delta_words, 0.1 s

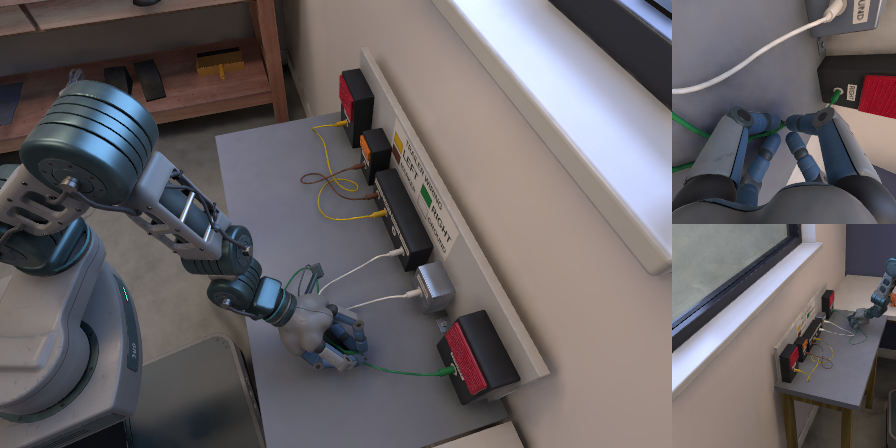R 34 725 188, 73 63 -25, 19 -55 -82, 17, tips 0 -19 157, 17 0 156, 0 17 156, -19 0 157. Base. Camera 1556, 0 84 54, 100 0 0

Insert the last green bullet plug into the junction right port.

R left 4 up 2 near 2 cw 2 close 1t500501500i499500499m500499499r502500499 B500500500
